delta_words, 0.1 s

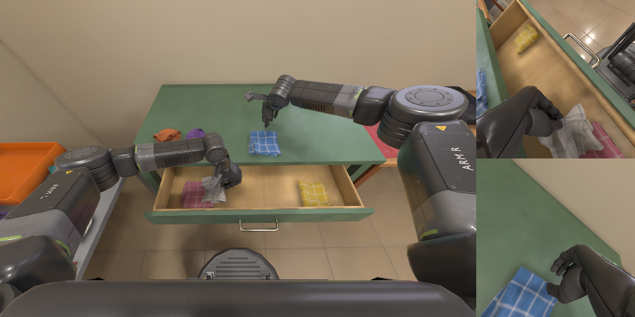R 120 479 561, 0 100 -5, -2 5 100, 22, tips 15 29 124, 21 65 125, 4 65 125, -13 66 122, -28 68 109. L -53 600 313, -39 92 0, -92 -39 -1, 0, tips 12 -38 125, 20 -51 126, 3 -53 127, -13 -47 122, -28 -49 109. Base. Head 0 52. Camera 1417, 0 80 60, 100 0 0

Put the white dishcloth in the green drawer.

R open 1t500500500i500500500m500500500r500500500l500500500 L right 17 down 15 tipleft 1t506465484i499518492m501512494r500499500l500500500 B500500500
